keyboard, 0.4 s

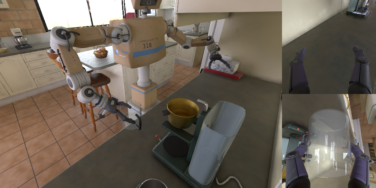R -65 447 517, 76 63 17, -22 0 97, 102, tips 0 -60 147, 0 59 147. L 611 393 987, -4 45 -89, -100 4 7, 126, tips 0 75 146, 0 -74 147. Camera 562, -1 54 84, 100 3 0

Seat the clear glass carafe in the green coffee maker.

R> d15 r6 s2 e17 x15 L> s1
